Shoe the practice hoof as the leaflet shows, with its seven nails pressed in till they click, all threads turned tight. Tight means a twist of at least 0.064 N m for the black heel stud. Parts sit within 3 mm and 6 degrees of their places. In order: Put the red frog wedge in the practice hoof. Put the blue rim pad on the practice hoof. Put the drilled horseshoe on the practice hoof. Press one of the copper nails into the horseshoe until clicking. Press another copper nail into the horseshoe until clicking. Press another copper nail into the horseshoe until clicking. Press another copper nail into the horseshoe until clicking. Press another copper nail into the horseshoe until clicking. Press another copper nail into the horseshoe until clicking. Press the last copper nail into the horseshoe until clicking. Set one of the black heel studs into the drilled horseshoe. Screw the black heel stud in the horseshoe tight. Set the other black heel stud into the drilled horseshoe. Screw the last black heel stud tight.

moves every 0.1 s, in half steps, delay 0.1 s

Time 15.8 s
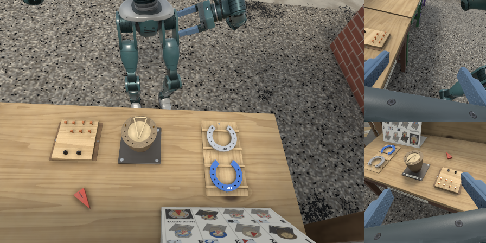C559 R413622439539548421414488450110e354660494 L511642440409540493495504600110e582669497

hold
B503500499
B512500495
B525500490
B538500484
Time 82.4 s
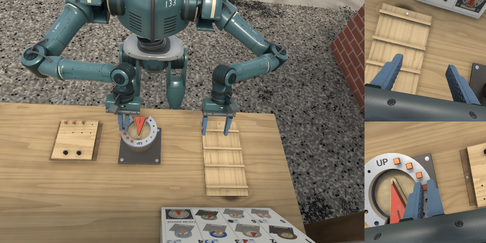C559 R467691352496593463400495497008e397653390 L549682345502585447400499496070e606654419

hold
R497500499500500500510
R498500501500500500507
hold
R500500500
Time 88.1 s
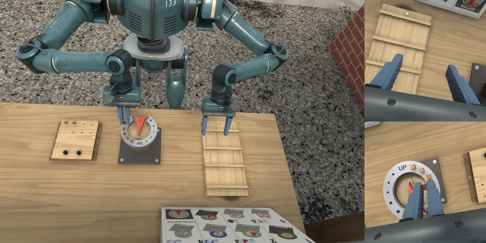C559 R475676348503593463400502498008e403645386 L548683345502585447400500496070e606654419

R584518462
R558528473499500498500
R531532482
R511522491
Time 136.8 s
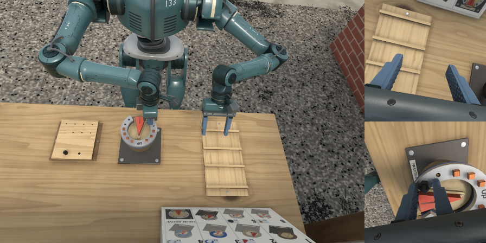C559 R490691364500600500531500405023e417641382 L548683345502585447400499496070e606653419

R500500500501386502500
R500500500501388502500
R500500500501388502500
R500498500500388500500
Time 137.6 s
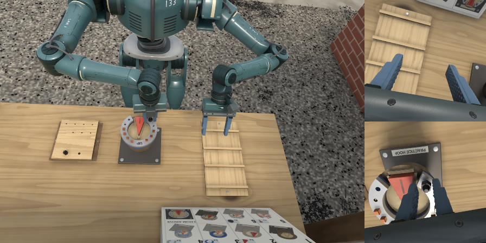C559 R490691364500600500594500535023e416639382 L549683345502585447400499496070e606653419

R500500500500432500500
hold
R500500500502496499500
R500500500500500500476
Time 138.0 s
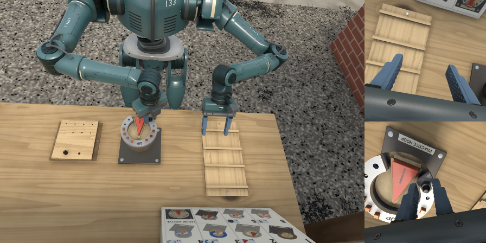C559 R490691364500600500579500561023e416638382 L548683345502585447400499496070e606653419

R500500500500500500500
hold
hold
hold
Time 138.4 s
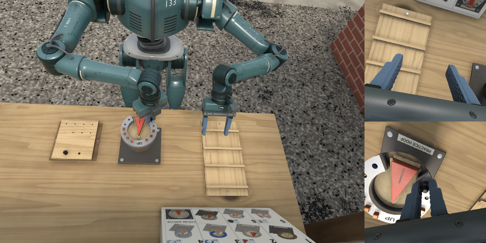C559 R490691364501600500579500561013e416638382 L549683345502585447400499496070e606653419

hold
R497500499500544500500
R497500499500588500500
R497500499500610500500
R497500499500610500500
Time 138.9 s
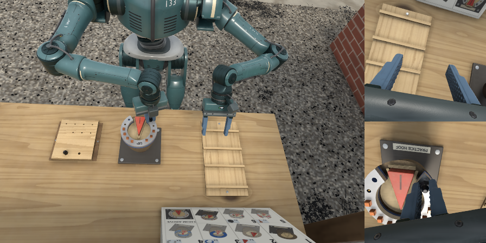C559 R490691364500600500598500517013e416639382 L549683345502585447400499496070e606653419

R497500499500610500500
R497500499500612500500
R497500499500612500500
R497500499500612500500
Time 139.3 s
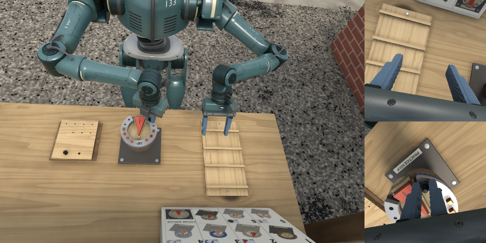C559 R490691364500600500582500443013e417640382 L549683345502585447400499496070e606653419

R497500499497612499500
R499500498497612499500
R499500498500612500500
R499500498500612500500
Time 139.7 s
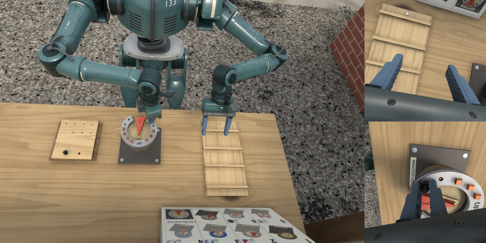C559 R490691364500600500517500402013e417641382 L549682345502585447400499496070e606653419

R497500499500610500500
R497500499497610499500
R499500498498610501500
R499500498500610500500
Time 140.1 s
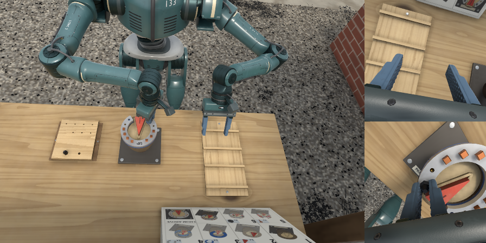C559 R490691364500600500443500418013e417642382 L549683345502585447400499496070e606653419

R499500498500610500500e501516502
R497500499498610501500
R497500497498610501500
R497500497498610501500
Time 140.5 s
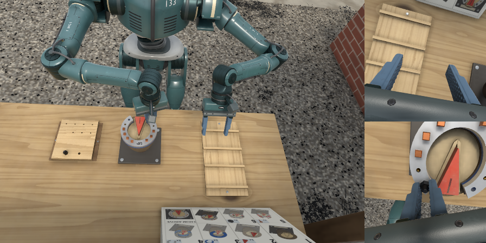C559 R490691364500600501402500483013e417645382 L549683345502585447400499496070e606653419

R497500497498610501500
R497500497498606501500
R497500497498594501500
R497500497498578501500
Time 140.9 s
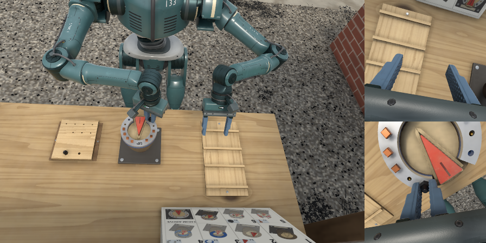C559 R490691364500600501415500553013e418646382 L549683345502585447400499496070e606653419

R497500497498562501500
R497500497498548501500
R497500497500536500500
R497500497500528500500
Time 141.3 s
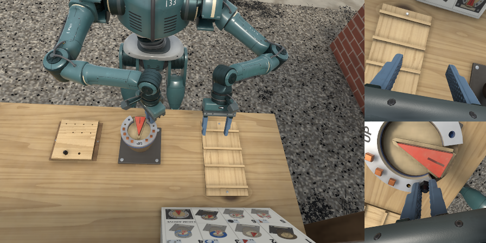C559 R490691364500600501440500580013e418647382 L549683345502585447400499496070e606653419

R497500497498522501500
R497500499498518501500
hold
hold
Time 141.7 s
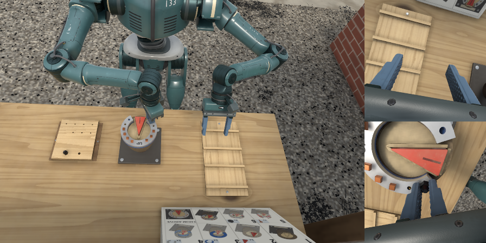C559 R490691364500600500450500587013e418648383 L549683345502585447400499496070e606653419

hold
R497500497500502500512
hold
hold
R501500502
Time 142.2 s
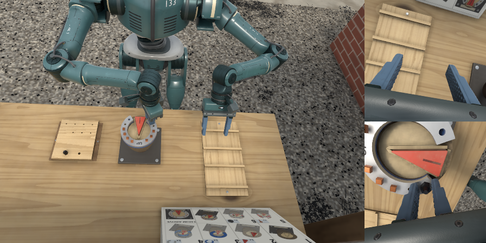C559 R490691363501600500451500587025e417648383 L548683345502585447400499496070e606653419

R501500502501478502500
R500500500501444502500
R500500500500416500500
R500500500500408500500
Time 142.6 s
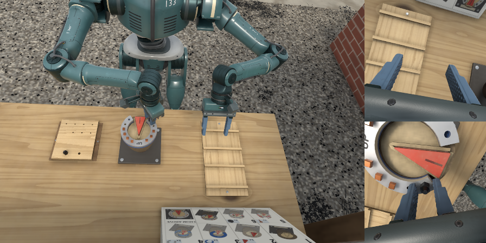C559 R490691364500600500431499572025e418647382 L548683345502585447400499496070e606653419

R500498500500406500500
R500498500500406500500
R500500500500406500500
R500500500500406500500
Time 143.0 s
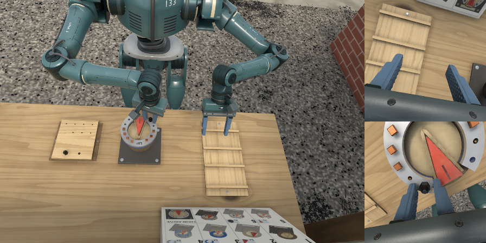C559 R490691364500600500401500513025e417645382 L549683345502585447400499496070e606653419

R500500500500406500500
R500500500500406500500
R500488500501424502500
R497466499500458500500
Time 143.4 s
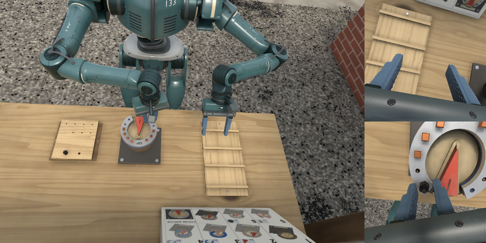C559 R490691364500600500414500449025e417643382 L548683345502585447400499496070e606653419

R488450497500478500503
R470444491500476500500
R448454485500468500500
R428472479500462500500
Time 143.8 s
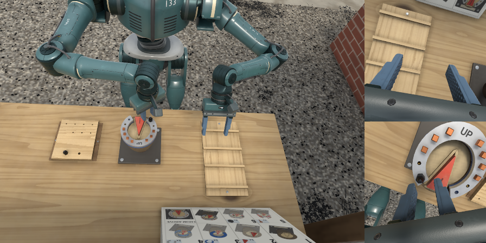C559 R486681362500600500427500432028e412637382 L549683345502585447400499496070e606653419

R415494475500460500500
R410508473500460500500
R412516473501462502500
R413522474501460502500
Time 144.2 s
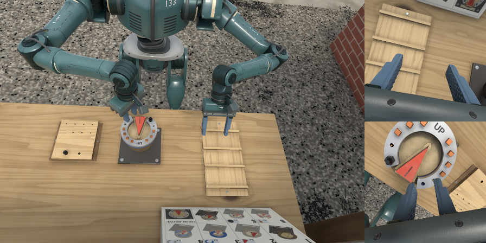C559 R468680357500600499449500414028e398638387 L548683345502585447400499496070e606653419

R415528474500460500500
R415532475500460500500
R415534475501460502500
R415536475501460502500
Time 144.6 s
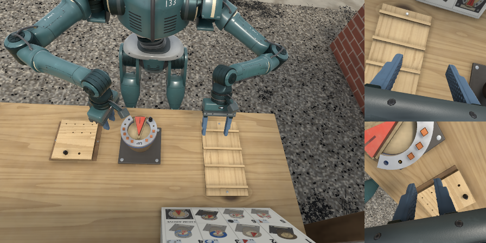C559 R451686352500600500475500403028e387640393 L548683345502585447400499496070e606653419

R417538475500460500500
R420540476500460500500
R421544478500460500500
R422546477500460500500
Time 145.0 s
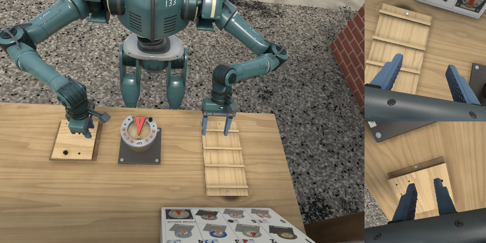C559 R434694346500600500504500400028e379643400 L548683345502585447400499496070e606653419

R423550479500460500500
R425552478499460503500
R430556480499460503500
R442556481500462500500
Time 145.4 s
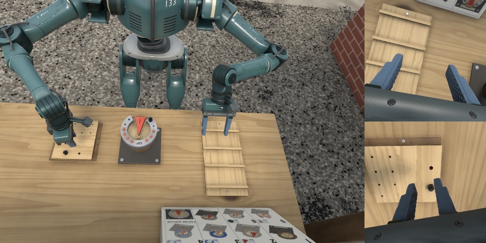C559 R418705341500600500532500405028e375646404 L548683345502585447400499496070e606653419

R455552487500468500500
R473542492500476500500
R486528497498486501500
R495512498498494501500
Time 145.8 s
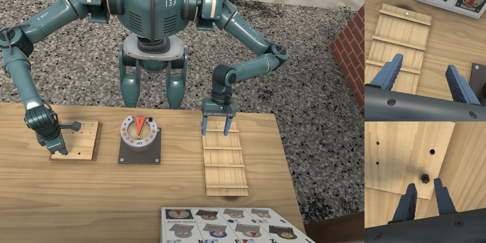C559 R410715339500600500550500414028e374649405 L548683345502585447400499496070e606653419

hold
R502498499500500500500
hold
hold
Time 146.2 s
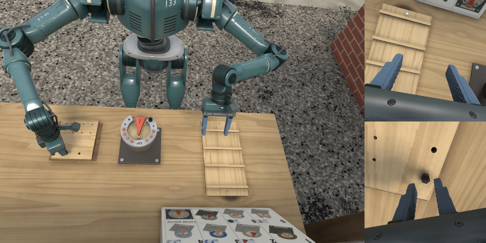C559 R410716339500600500552500414028e374649405 L548683345502585447400499496070e606653419

R500516500
R500530500500498500500
R500536500
R502528499500498500500
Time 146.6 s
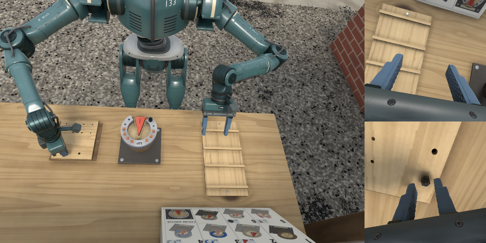C559 R410719339500600500552500415028e375651405 L548683345502585447400499496070e606653419

R502518499
hold
R500500500
R500498500500500500471
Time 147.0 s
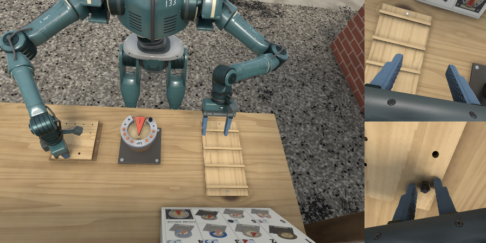C559 R410723339500600500553500415028e376652404 L548683345502585447400499496070e606653419

hold
R500500500
hold
hold
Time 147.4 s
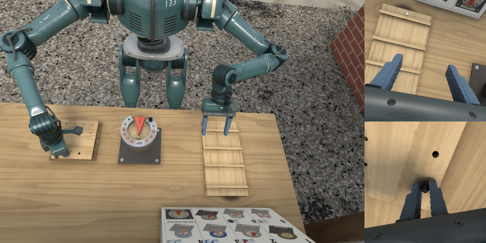C559 R410722339500600500553500415014e376652404 L548683345502585447400499496070e606653419

hold
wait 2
R503476503
R511452504
R531428511
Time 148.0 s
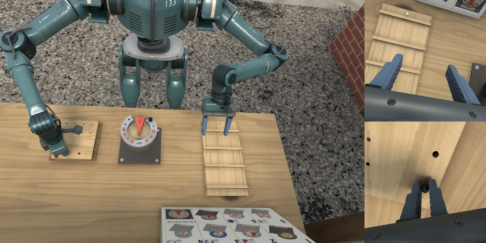C559 R411718339500600500553500415013e375650405 L548683345502585447400499496070e606653419

R553420521
R570422526
R583430532
R591440535
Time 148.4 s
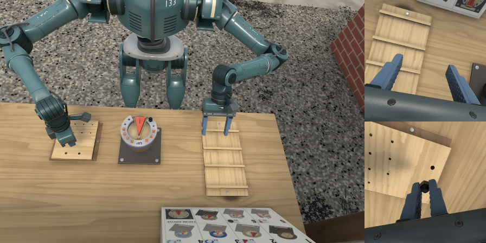C559 R424702344500600499553500415013e376645403 L549683345502585447400499496070e606653419

R594446536
R596450537e534482468
R599456538e540480466
R602462539
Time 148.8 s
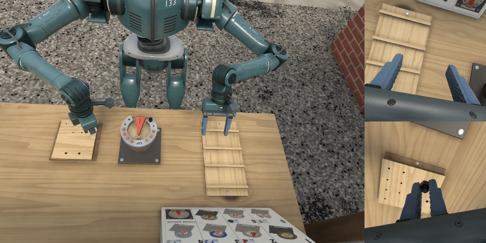C559 R444691352500600499553500415013e383642396 L548683345502585447400499496070e606653419

R602468539
R599476538
R591484535
R569500529
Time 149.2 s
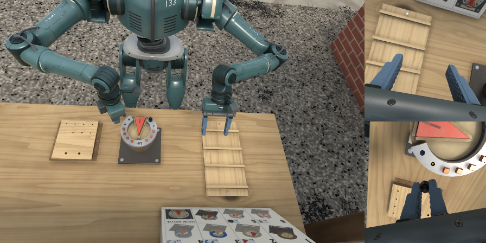C559 R464686361499600500553500415013e395640389 L549683345502585447400499496070e606653419

R545514518
R521514508
R507506501
hold
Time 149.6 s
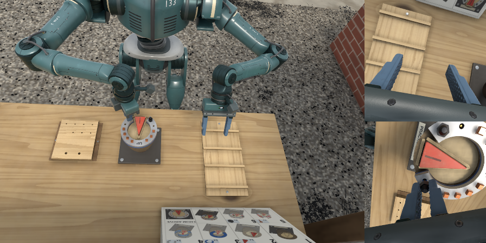C559 R470688363500600500553500415013e399641387 L548682345502585447400499496070e606653419

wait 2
R498504501500502500500
R498510501
R498512501
R500510500
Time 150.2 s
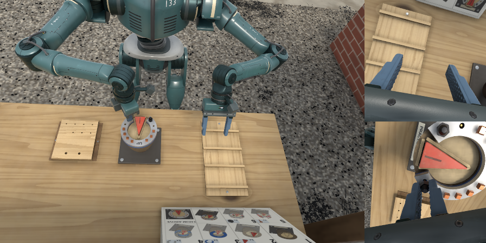C559 R470689363500600500552500415013e399642387 L548683345502585447400499496070e606653419

R500510500
R500510500
hold
hold
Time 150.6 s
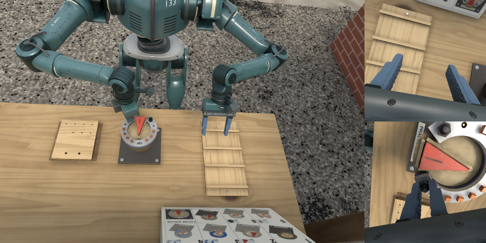C559 R470691363500600500552500415013e398642387 L549682345502585447400499496070e606653419

R500504500500546500500
R500506500500590500500
R500504500500612500500
R500504500500614500500
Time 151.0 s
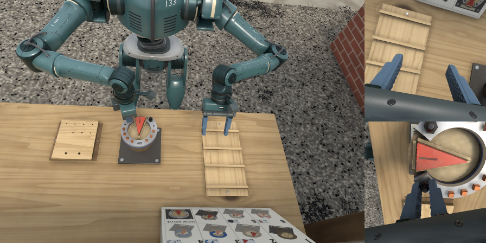C559 R470691363500600500515500401013e399643387 L548682345502585447400499496070e606653419

R499504498499614498500
R499504498499614498500
R499504498500614500500
R499504498500614500500
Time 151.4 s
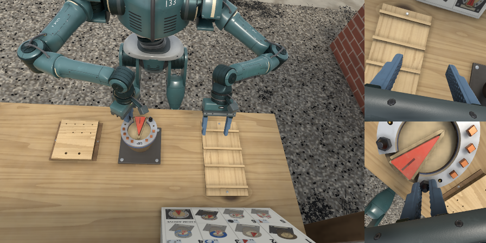C559 R470691364500600500439500421013e399645387 L549682345502585447400499496070e606653419

R499504498498614501500
R499504498498616501500
R498504496500616500500
R498504496500614500500
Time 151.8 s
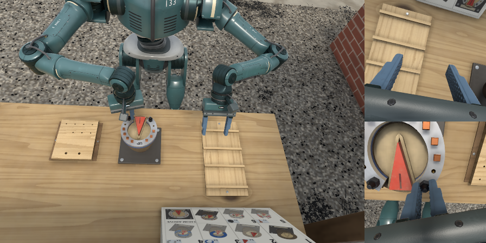C559 R470691364500600500401500489013e399647388 L549682345502585447400499496070e606653419

R497504497498614501500
R497504497498616501500
R497504497498616501500
R497504497500614500500e498502501
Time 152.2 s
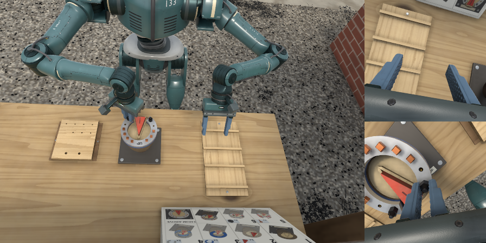C559 R470691364500600500424500564013e400649388 L549683345502585447400499496070e606653419

R495504498500614500500
R495504498498608501510
R496504500499570503500
R498502501500528500500
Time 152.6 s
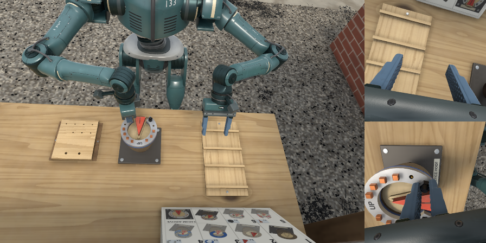C559 R470691363500600500489500599023e400650388 L549683345502585447400499496070e606654419

hold
R502500499500494500500
R502500499500456500500
R500498500500414500500
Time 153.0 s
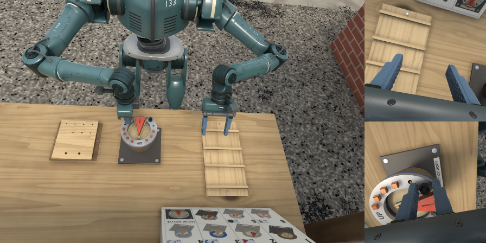C559 R470691363500600500490500599023e400649388 L548682345502585447400499496070e606654419

R500498500500392500500
R500500500500388500500
R500502500501388502500
R500500500501386502500
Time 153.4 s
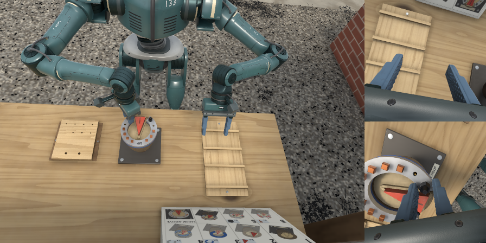C559 R470691363500600500424500565023e399648388 L548682345502585447400499496070e606654419

R500498500500386500500
R500500500500388500500
R499502498500388500500
R499500498500388500500
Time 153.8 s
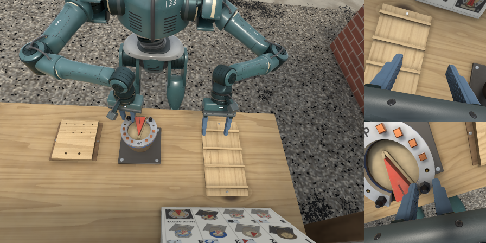C559 R470691363500600500400500491023e399646387 L548682345502585447400499496070e606654419

R500498500500388500500
R500500500501388502500
R500500500501386502500
R500500500500386500500
